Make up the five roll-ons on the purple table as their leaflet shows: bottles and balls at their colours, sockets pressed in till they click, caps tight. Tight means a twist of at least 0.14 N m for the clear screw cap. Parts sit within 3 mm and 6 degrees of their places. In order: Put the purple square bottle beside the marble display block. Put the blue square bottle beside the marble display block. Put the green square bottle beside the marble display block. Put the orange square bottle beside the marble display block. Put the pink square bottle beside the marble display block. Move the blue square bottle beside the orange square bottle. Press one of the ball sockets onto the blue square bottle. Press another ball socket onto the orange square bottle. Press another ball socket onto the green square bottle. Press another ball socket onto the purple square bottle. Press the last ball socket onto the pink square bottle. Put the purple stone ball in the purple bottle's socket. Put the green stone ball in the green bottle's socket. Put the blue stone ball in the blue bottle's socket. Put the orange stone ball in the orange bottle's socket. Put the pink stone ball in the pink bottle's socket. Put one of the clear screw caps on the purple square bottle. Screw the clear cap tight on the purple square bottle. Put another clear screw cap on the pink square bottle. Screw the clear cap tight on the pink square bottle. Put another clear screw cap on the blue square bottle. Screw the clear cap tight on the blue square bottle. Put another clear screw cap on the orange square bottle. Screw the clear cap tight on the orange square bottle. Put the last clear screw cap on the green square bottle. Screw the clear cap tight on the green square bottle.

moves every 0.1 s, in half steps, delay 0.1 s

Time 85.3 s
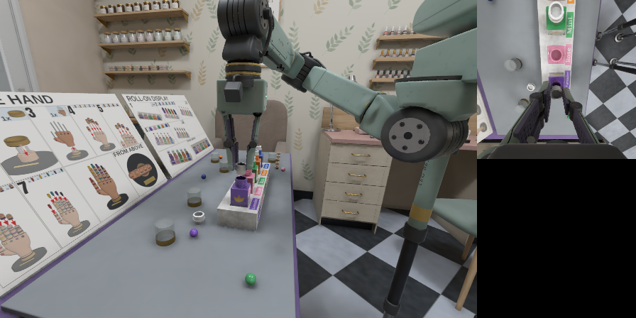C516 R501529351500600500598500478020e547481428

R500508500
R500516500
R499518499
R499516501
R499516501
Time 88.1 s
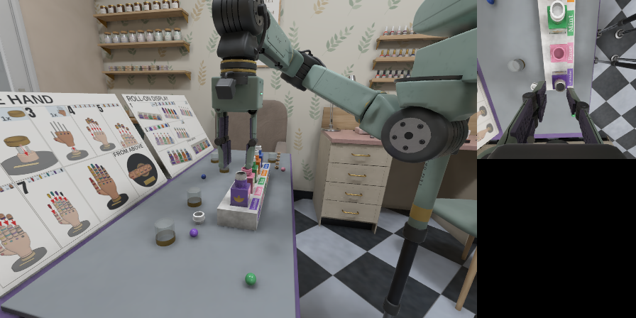C516 R497527350500600500595500467036e544479425

R450520491500534500500e463522481
R449534490500536500500e467516483
R454550490501534501500
R459570491500530503500
R467572494499522501500
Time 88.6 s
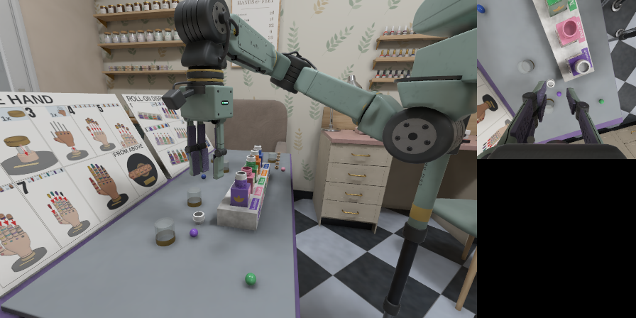C516 R483536348501600500579500438036e535484420

R483556498499510501500
R494536500
R500516500
hold
hold
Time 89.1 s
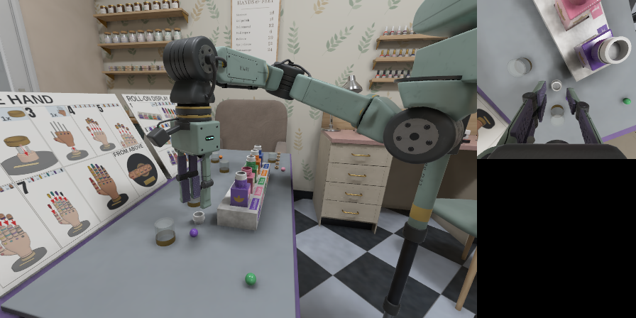C516 R480547347500600500574500433036e534488420

hold
R500518500
R500536500500502500500
R500538500
R500532500
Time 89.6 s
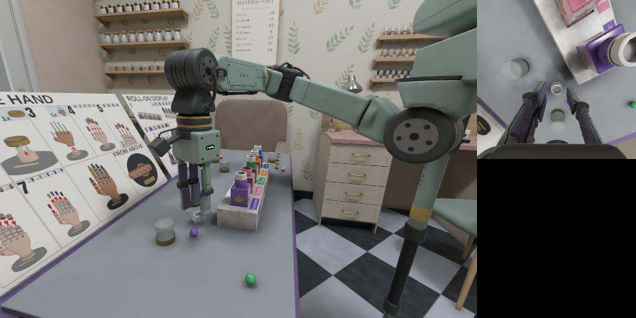C516 R480552347500600500574500432036e533490420

R501518499
hold
R500500500
R499500501500500500463
hold
R500500500
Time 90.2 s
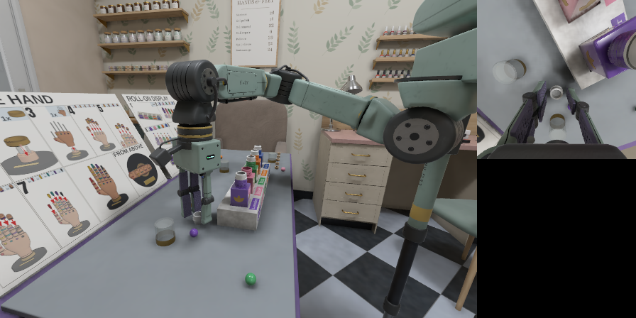C516 R480555347500600500574500432036e533491421

hold
hold
hold
hold
hold
